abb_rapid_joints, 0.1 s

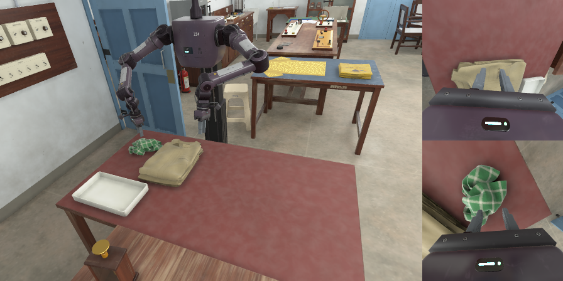R joints 46 51 -73 83 -67 -24 -33, 447 -291 108, 1 0 -100, -56 -83 0, 44. L joints 69 48 -94 108 -64 -34 53, 469 172 213, 31 0 -95, 95 0 31, 30. Torso joints 934. Base. Camera 1526 725 932, -75 -36 -55, -39 92 -7
T_ROB_R: MoveAbsJ [46.0,50.7,-72.8,82.9,-66.9,-23.9,-33.0], vmax, fine, tool0;
T_ROB_R: g_MoveTo 44.4;
T_ROB_L: MoveAbsJ [68.7,48.1,-93.5,108.1,-63.9,-34.5,52.9], vmax, fine, tool0;
T_ROB_L: g_MoveTo 30.3;
Set_torso [933.9];
Set_base [0.0,0.0,0.0];

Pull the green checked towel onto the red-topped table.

T_ROB_R: MoveAbsJ [44.6,49.1,-71.7,84.2,-67.7,-26.1,-23.8], vmax, fine, tool0;
Set_base [0.2,0.0,0.0];
